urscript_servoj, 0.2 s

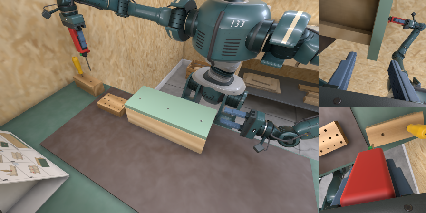R joints 113 76 -92 79 -88 111 4, 419 -527 1147, 1 0 -100, -1 -100 0, 42. L joints 67 83 -121 123 17 46 -66, 269 157 971, 18 -98 0, -1 0 100, 51. Torso joints 434. Base. Camera 750 218 1429, -55 -46 -70, -62 78 -2
servoj([1.9718, 1.3264, -1.5977, 1.3854, -1.5410, 1.9360, 0.0714]) # right
rq_move(158) # right
servoj([1.1649, 1.4437, -2.1164, 2.1422, 0.2951, 0.8041, -1.1476]) # left
rq_move(138) # left
set_torso([0.434])
set_base([0.000, 0.000, 0.0000])

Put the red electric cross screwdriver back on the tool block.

servoj([1.9196, 1.3376, -1.6114, 1.3061, -1.5783, 1.8699, -0.0715]) # right
rq_move(181) # right
servoj([1.1641, 1.4439, -2.1168, 2.1412, 0.2948, 0.8061, -1.1484]) # left
